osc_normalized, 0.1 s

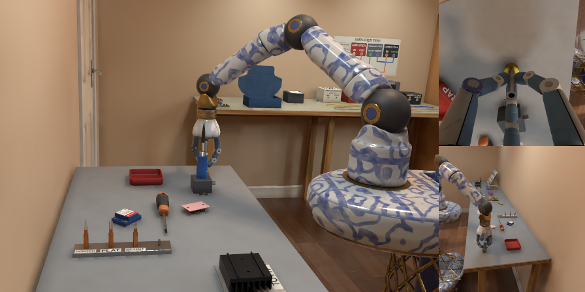R 481 -347 46, -1 0 -100, -83 56 1, 8, tips 0 -12 147, 11 6 146, -10 6 147. Base. Camera 485 1044 458, -3 -97 -25, -100 2 5

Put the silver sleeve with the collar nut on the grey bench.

[0.000, 0.000, -0.027, 0.000, 0.000, 0.000, 1.00, 0.000, 0.000, 0.000, 0.000, 0.000, 0.000, 0.000, 0.000, 0.000, 0.000, 0.000, 0.000]
